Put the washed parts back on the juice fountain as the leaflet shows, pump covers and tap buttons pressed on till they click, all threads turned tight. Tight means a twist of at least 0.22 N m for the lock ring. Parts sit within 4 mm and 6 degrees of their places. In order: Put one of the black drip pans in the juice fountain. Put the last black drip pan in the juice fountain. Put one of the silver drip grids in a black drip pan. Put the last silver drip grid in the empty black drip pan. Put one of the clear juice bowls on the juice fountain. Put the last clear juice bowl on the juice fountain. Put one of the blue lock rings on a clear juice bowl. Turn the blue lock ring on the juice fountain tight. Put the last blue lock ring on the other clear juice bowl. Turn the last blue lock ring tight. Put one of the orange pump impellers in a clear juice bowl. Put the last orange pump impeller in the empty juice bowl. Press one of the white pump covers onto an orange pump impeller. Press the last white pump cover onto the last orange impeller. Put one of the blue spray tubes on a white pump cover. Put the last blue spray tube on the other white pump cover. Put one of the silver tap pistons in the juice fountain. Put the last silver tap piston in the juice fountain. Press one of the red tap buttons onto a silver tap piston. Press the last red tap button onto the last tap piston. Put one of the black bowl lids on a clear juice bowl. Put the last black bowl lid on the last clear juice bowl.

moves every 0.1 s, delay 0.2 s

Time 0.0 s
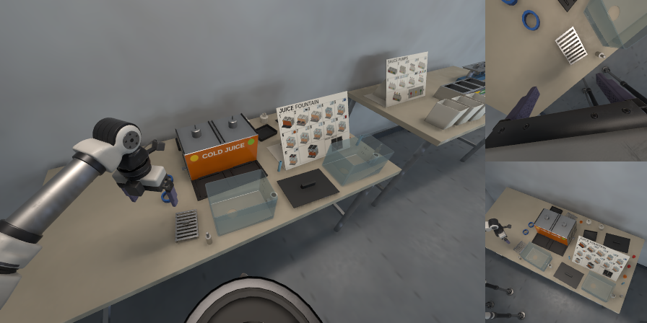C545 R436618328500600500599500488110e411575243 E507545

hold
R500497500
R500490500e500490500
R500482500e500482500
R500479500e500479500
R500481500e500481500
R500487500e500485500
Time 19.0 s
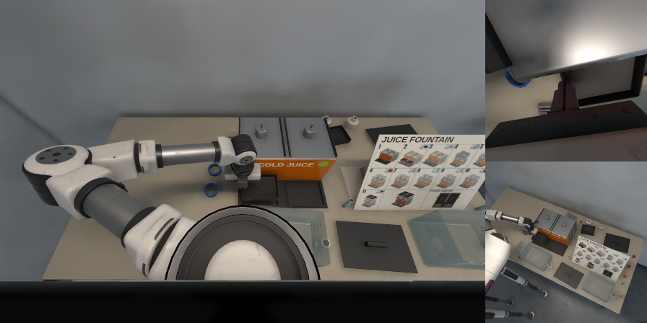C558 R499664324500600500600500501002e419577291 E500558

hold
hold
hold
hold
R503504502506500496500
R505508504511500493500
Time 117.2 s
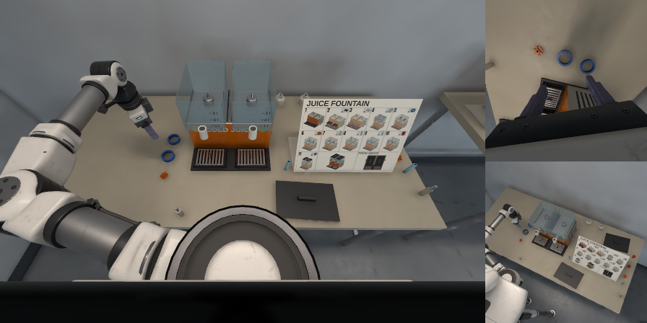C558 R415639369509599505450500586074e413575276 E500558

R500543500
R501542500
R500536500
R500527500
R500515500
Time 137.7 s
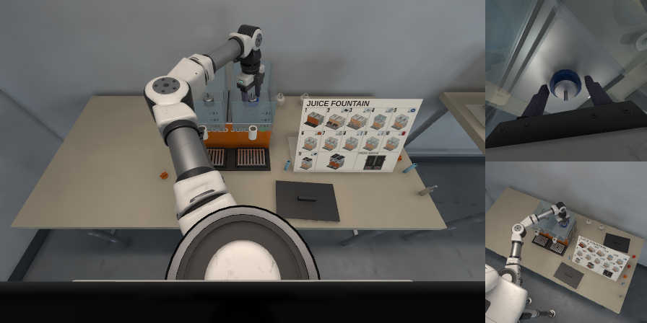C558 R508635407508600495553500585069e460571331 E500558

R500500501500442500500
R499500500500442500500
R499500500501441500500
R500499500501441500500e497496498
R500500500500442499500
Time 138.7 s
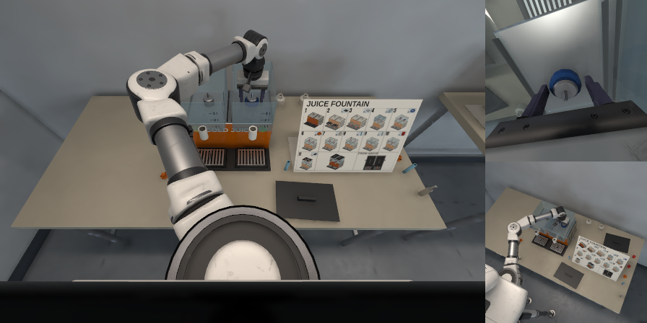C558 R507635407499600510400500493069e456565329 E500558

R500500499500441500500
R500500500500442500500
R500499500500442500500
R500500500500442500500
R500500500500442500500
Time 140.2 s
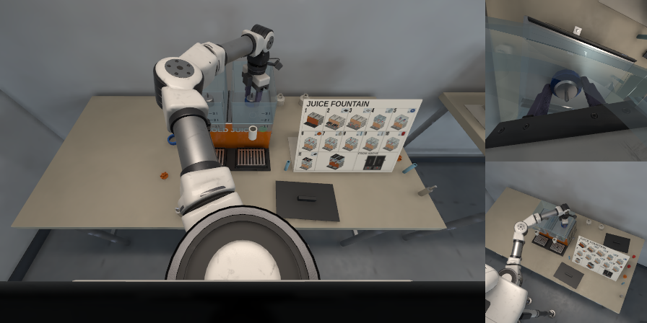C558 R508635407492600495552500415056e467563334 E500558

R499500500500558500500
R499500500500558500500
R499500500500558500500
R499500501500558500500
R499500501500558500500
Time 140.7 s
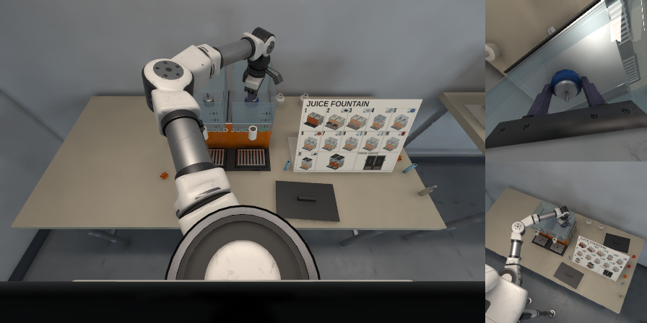C558 R508635407491600504457500410056e462562332 E500558

R499500501500558500500
R499501501500558500500
R499501501500558500500
R500501502500558500500
R500501502500558500500
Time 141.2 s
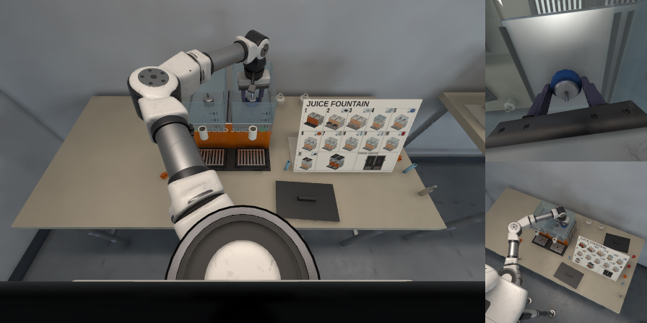C558 R507635407500600509400500498056e456565329 E500558

R500501502501558500500
R500501502501559500500
R500501501500559500500
R501501501500558500500
R501501501500558500500
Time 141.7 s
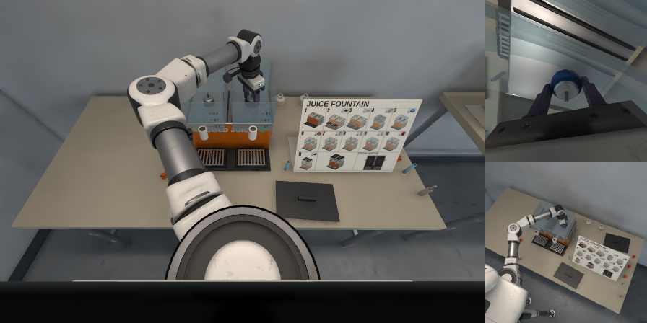C558 R507635407509600504453500588056e455569329 E500558

R501501501500558500500
R501501501500558500500
R501501500500558500500
R501501500500558500500
R501501500500558500500
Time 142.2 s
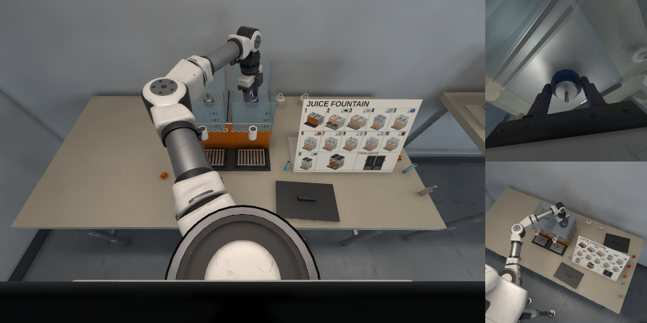C558 R507636407508600494557500582056e460572331 E500558

R501501500500559500500
R500501500500559500500
R500501500500554500500
R500500499500534500500
hold
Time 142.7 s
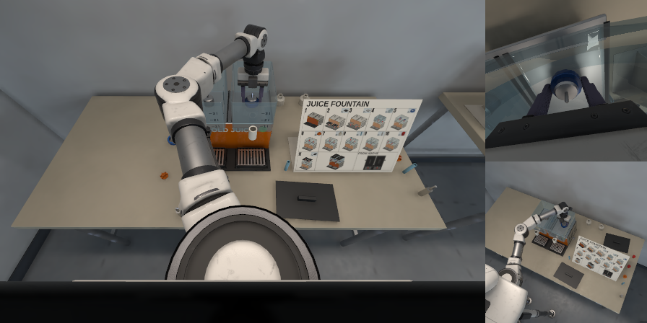C558 R508636407499600490599500486056e465572334 E500558

hold
hold
R500500500499500500513
hold
hold
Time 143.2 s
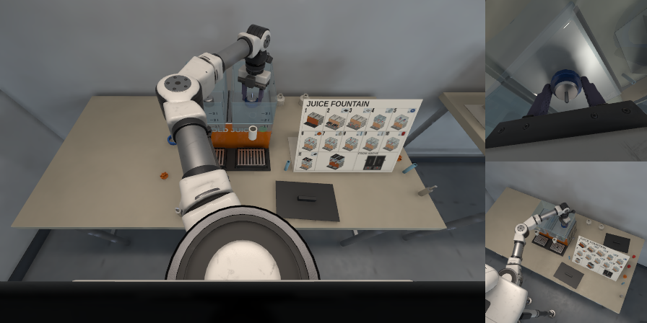C558 R508636407496600491590500457056e466571334 E500558

hold
hold
hold
R500500500500487500500
R500500500501464500500
R500500500501448500500
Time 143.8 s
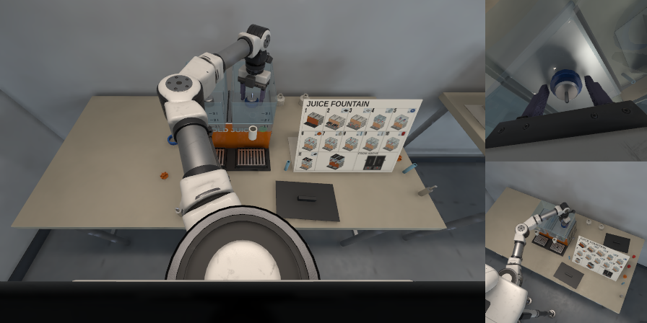C558 R508636407496599490590500457069e466572334 E500558

R500500500500443500500
R501500500499443500500
R500500500500443500500
R500500500500442500500
R500500500500442500500
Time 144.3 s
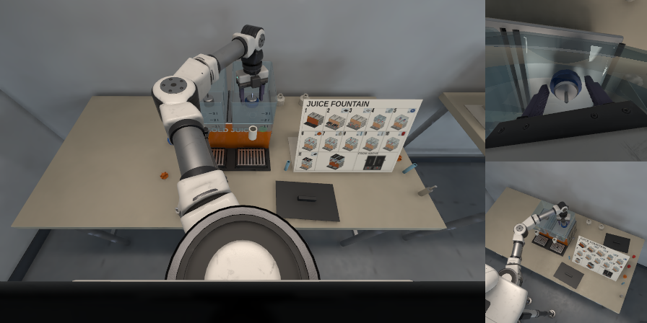C558 R508636407504599491590500544069e463572333 E500558

R500500501500443500500
R500500501500443500500
R499500500500442500500
R500500500500442500500
R500500500501443500500
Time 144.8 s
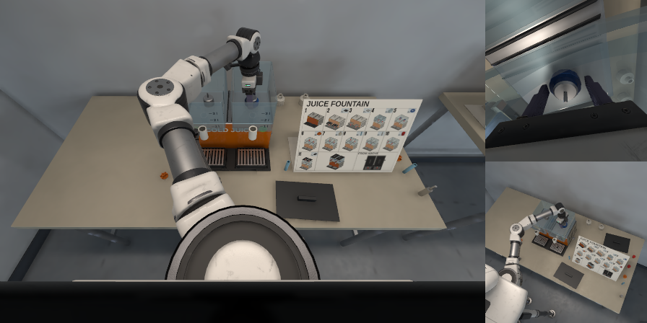C558 R508636408510600499503500600069e457571330 E500558

R500500500501443500500
R499500500500443500500e499496499
R500500500500442499500
R501500499500442499500
R500499500500443500500
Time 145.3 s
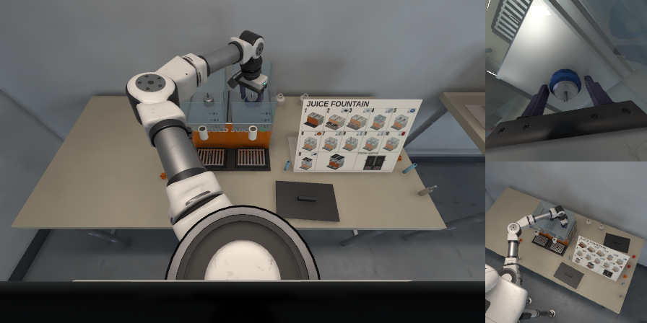C558 R507636408504600509413499550069e455567328 E500558

R500500500500443500500
R499500500500442500500
R500500499500442500500
R500500499500443500500
R500500500500443500500
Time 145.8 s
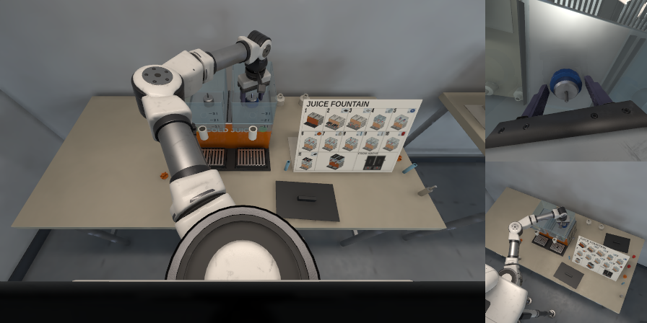C558 R507636407495600508416500446069e458564330 E500558

R500500500500442500500
R500500500500455500494
R500500500500479500500
R500500500500495500500
hold
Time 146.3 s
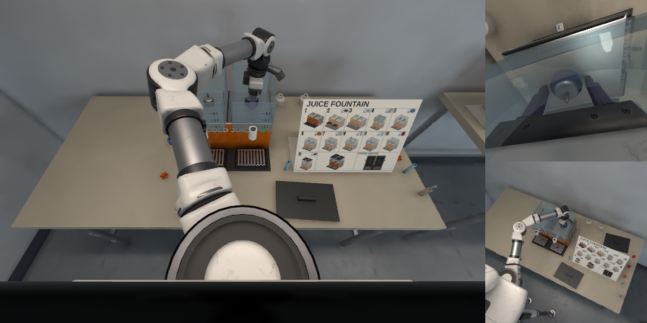C558 R507636407490600500502500400069e464563333 E500558

R500500500500500500494
hold
R500500500500500500494
hold
R500500500500500500494
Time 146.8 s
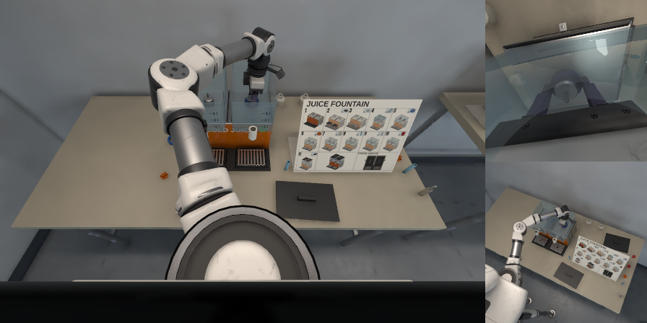C558 R507636407490600499506500400057e465563333 E500558

hold
R500500500500513500500
R500500500500536500500
R500500500500552500500
R500500500500557500500
R500500500500557500500
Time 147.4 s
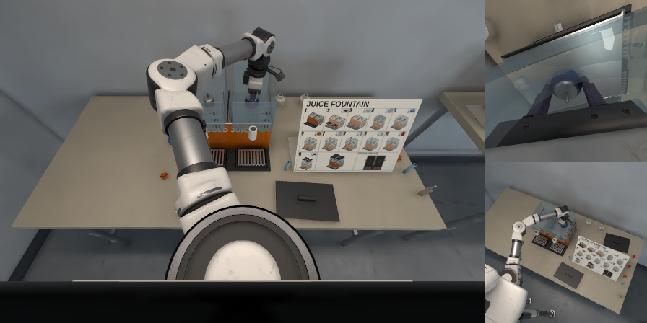C558 R507636407490600502481500402056e463563332 E500558

R500500500500557500500
R500500500500557500500
R500500500500557500500
R500500500500557500500
R500500500500557500500
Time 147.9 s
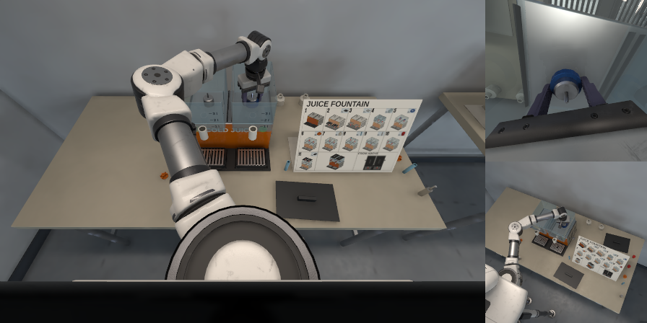C558 R507636407497600509405500470056e457564329 E500558

R500500500500557500500
R500500501500557500500
R500500501500558500500
R500500501500558500500
R500500501500557500500
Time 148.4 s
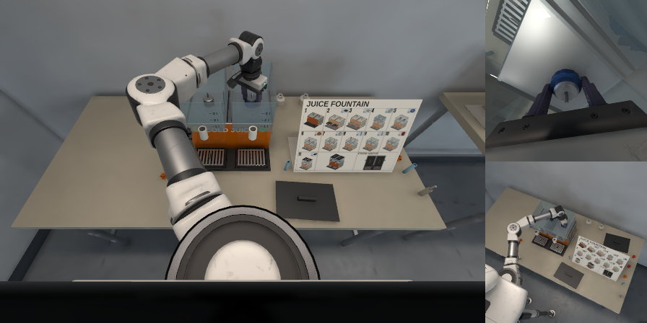C558 R508636407507600507428500570056e454568328 E500558

R500500501500557500500
R500500501500544500500
R500500501500522500504
R500500501500508500504
hold
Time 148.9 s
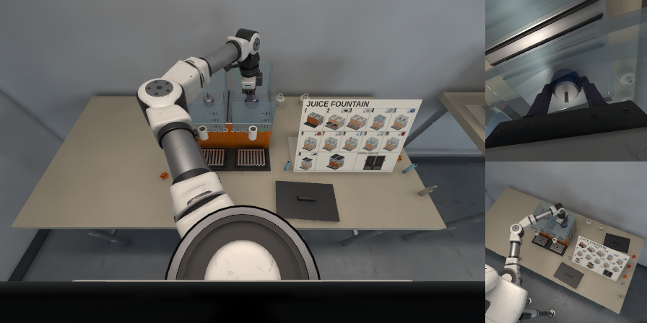C558 R508636407510599498519500598057e458571330 E500558

hold
hold
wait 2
R500500501501502501514
hold
hold
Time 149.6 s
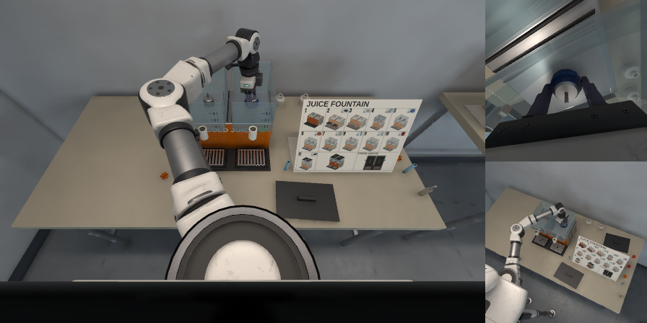C558 R508636407510599497524501597057e458572330 E500558

hold
hold
hold
R500486500
R500470500500500500503
R500457500
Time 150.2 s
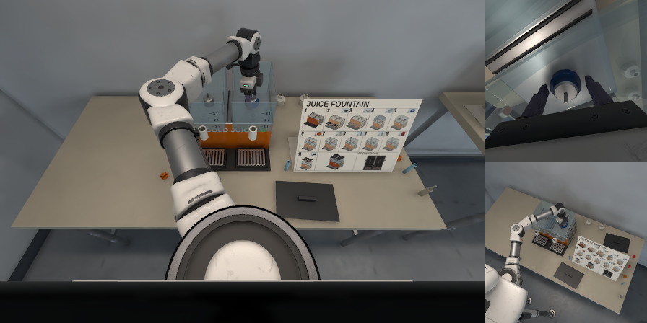C558 R508636407509600498526500597071e458571330 E500558

R499451500
R498447500500499500500
R496447499500497500500
R488449498500492500500
R477455497500487500500
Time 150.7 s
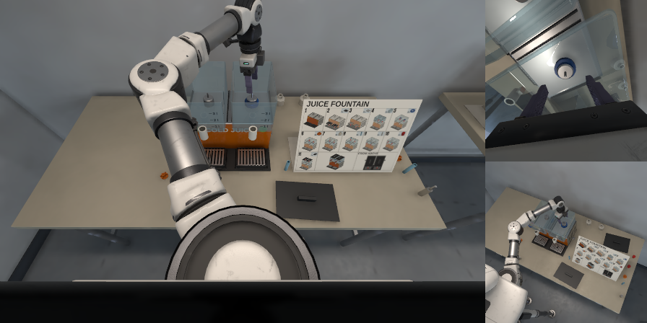C558 R507613407509600498525500597074e459560330 E500558

R464468495499480500500
R454480493499473500500
R449491492500470499500
R447498492500469500500
R446501492500469500500
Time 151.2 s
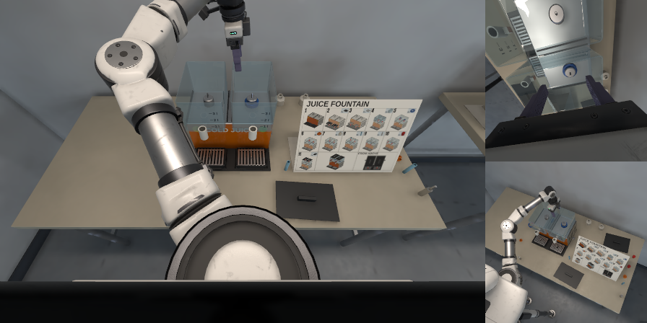C558 R492593405510600500494500600074e452549323 E500558

R446501492500469500500
R446500492500469500500
R446500492500469500500
R446500491500469500500
R446500491500469500500
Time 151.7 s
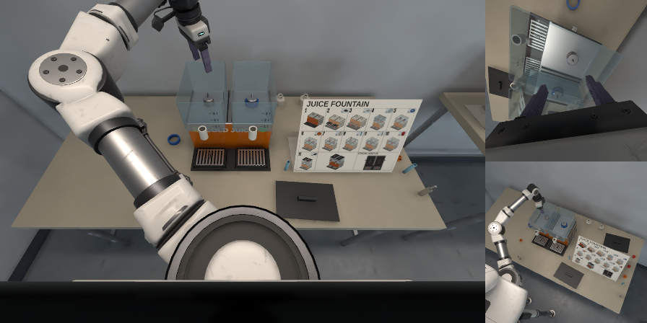C558 R463592400508599506439500579074e437547310 E500558

R446500492500469501500
R448502492500469501500
R451511492500471500500
R456521492500475500500
R467531495500482500500
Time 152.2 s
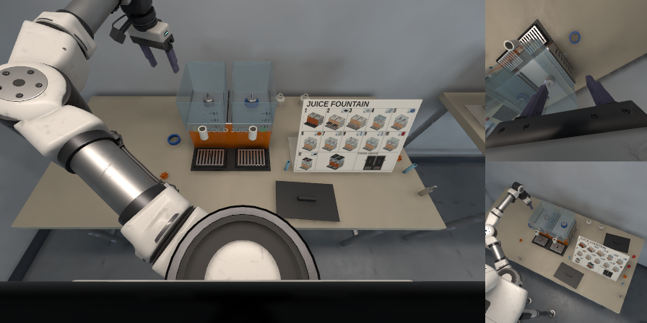C558 R433592396503599510405500531074e430546301 E500558

R479538497500488500500
R489542498500494501500
R495544499500497501500
R499544500
R500544500
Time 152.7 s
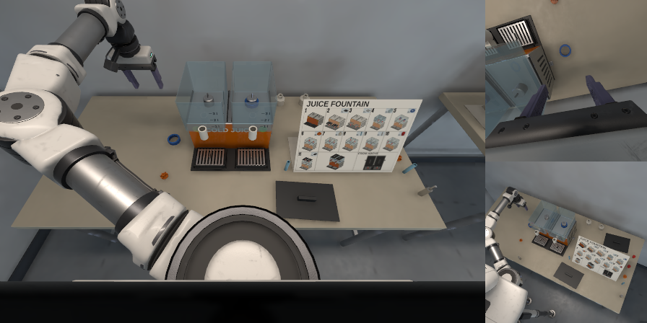C558 R417610393500600510400500500074e425554297 E500558

R501544500
R501544500
R500544500
R500544500
R500544500
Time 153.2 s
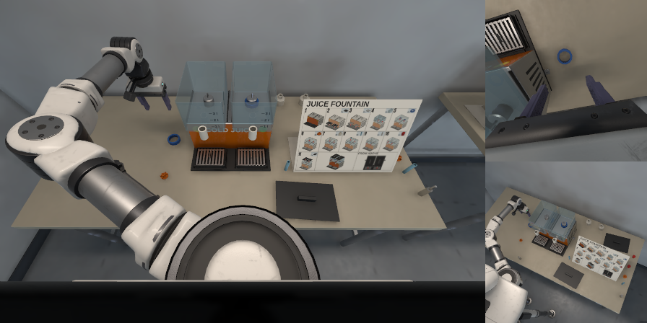C558 R417634393500600510400500499074e423565297 E500558

R500544500
R500544500
R500542500
R500536500
R500527500
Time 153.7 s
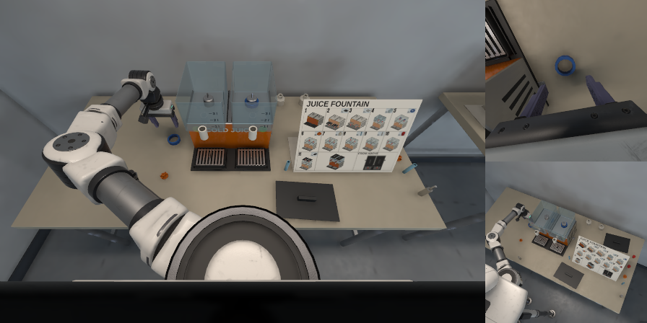C558 R417659392500600510400500500074e424578300 E500558

R500515499
hold
R500500500
hold
R500502500
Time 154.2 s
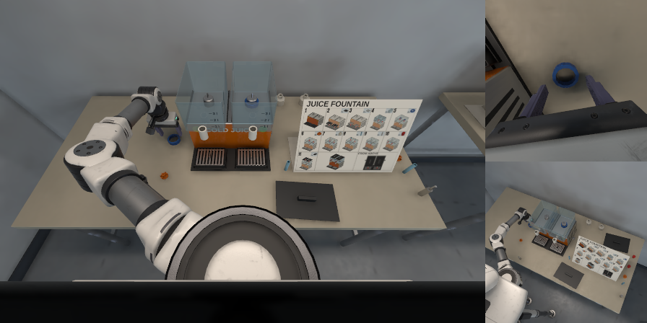C558 R417671392499600510400499500074e425585301 E500558

R500511500
R500521499
R500524499
R500520500
R500511500
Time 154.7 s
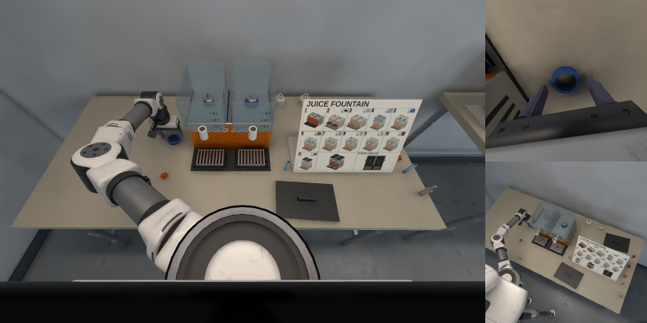C558 R417677392499600510400500500074e426588302 E500558

R499504500
hold
R500500500500500500460
R500500500500500500460
R500500500500500500460
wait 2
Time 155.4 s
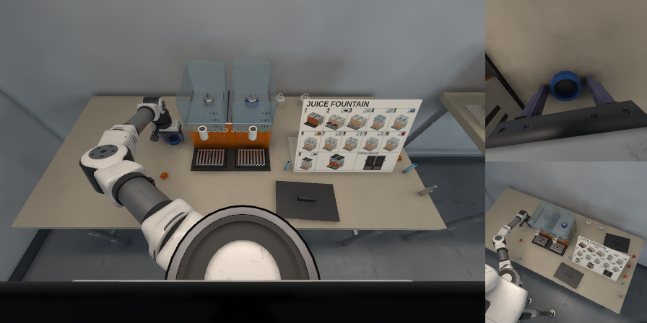C558 R417681392499600510400499500074e428591303 E500558

R500500500500500500460
R500500500500500500460
R500500500500500500490
R500500500500500500490
R500500500500500500490
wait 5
R500489500
R500478500
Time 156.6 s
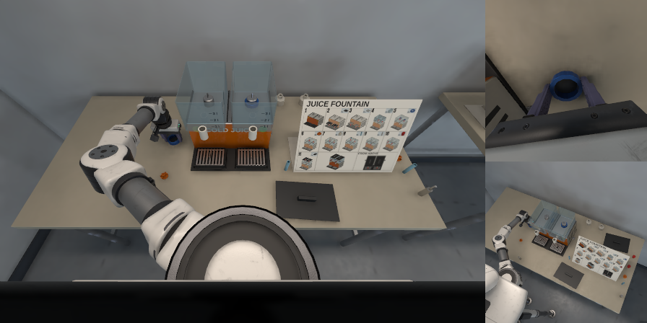C558 R417681392499600510400499500055e428591303 E500558

R500469500
R500467500
R500471500
R500479500
R500489500
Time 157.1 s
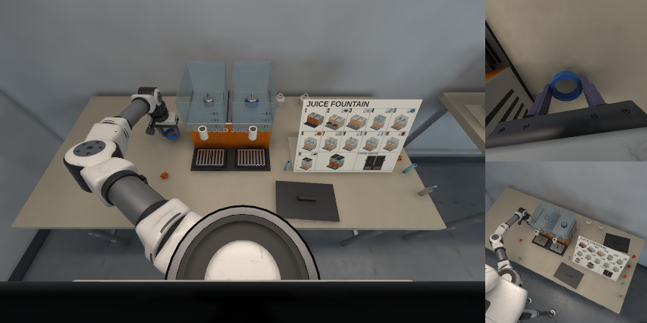C558 R417669392499599510400499500055e425584301 E500558

hold
hold
R500486500
R500471500
R500459500
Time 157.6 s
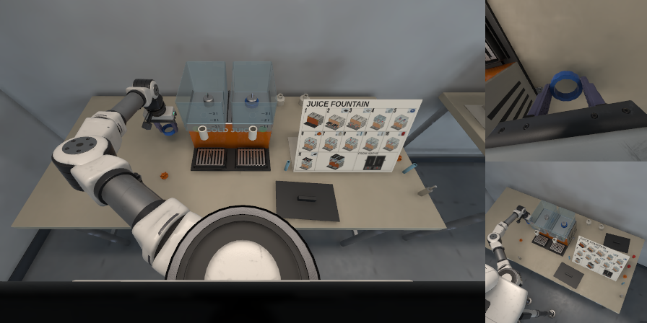C558 R417664392500600510400500500055e424581300 E500558

R500453500
R499448500
R500447500
R501448500
R501449501
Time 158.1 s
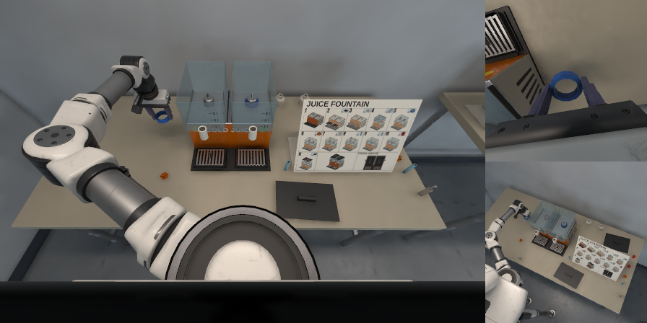C558 R417641392499599510400499500055e422569297 E500558

R504448502500498500500
R509449503500496500500
R517453505500492500500
R525457508500488499500
R533465511499484500500
